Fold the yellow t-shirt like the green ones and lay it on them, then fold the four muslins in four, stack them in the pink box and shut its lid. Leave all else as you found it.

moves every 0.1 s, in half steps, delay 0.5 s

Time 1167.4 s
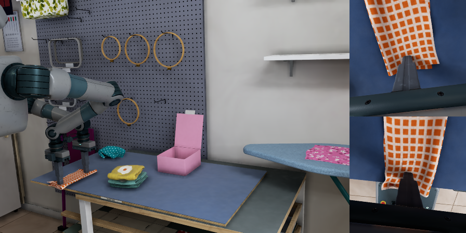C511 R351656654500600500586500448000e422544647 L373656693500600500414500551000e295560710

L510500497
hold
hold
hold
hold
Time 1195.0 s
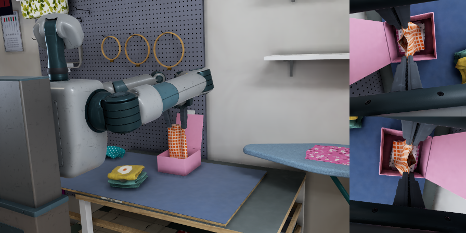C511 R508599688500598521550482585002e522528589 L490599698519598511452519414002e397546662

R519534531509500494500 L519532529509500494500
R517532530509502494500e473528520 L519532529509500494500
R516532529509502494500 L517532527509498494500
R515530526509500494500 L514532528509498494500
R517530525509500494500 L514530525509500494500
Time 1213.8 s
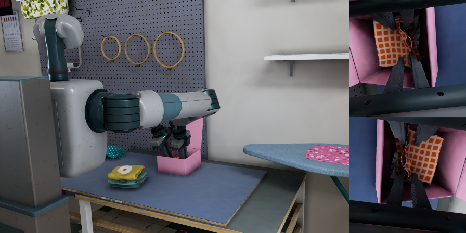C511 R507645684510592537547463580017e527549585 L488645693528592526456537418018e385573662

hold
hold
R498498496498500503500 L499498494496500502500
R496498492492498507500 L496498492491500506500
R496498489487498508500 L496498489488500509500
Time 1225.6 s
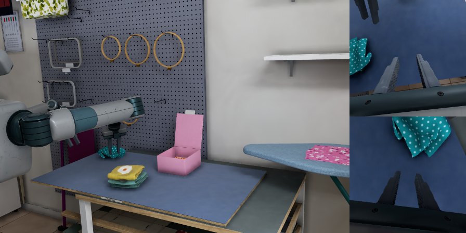C511 R406642729488593534590496543036e448559630 L351627727549582471449500414042e241590717

R519526561494544501500
R515528563497542500500
R511530563499538502500
R508528560499534502500
R504526552502530501500
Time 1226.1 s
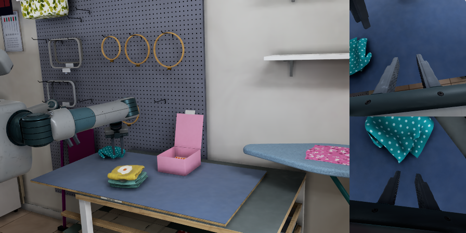C511 R411645738496595531598498520036e440561638 L351627727549582471449500414042e241590717

R503518537502522501500
hold
hold
hold
hold
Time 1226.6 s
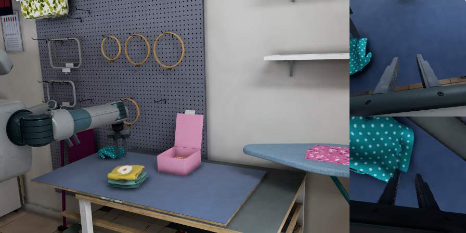C511 R414651751502596527600500493036e424567649 L351627727549582471449500414042e241590717

hold
R497498498
R494498498
R488498499
R486498499
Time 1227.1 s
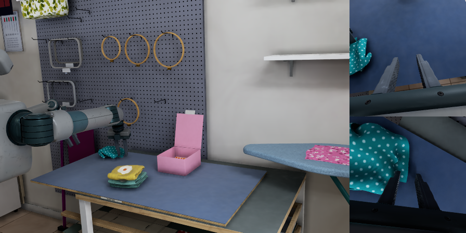C511 R414653756504596527599500483036e416571653 L351627727549582471449500414042e241590717

R483498500500500497500
R483498500
R481500499
R483500500
R484500498
R487500498
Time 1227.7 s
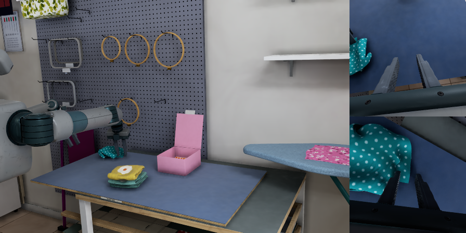C511 R412653756504596527599500483036e415571654 L351627727549582471449500414042e241590717

hold
hold
hold
hold
hold
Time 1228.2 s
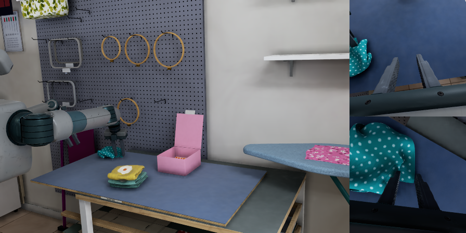C511 R409654757506596527599499483036e413571655 L351627727549582471449500414042e241590717

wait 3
R498500496
R496502495500502503500
R494502495
R495502496
R496502495
R498500496
R498498496500500500497
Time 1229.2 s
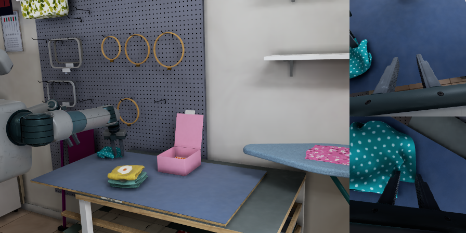C511 R408654757505596527599499483036e412572655 L351627727549582471449500414042e241590717

hold
hold
R501498496
hold
hold
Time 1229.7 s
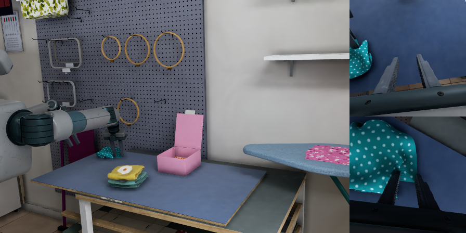C511 R407655757505596527598500482036e412572655 L351627727549582471449500414042e241590717

hold
hold
R500500497
R500502497
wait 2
R500502497
hold
R500504497
hold
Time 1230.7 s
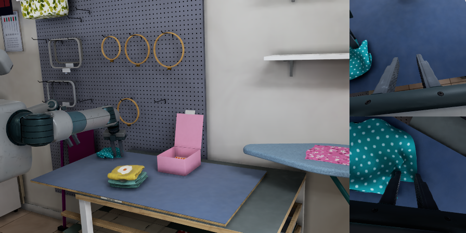C511 R407655757504596527598500482033e412572655 L351627727549582471449500414042e241590717

hold
R501502496
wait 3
R500502497501500498496
R502502497
R505502496500500500495
R508502496500500500500
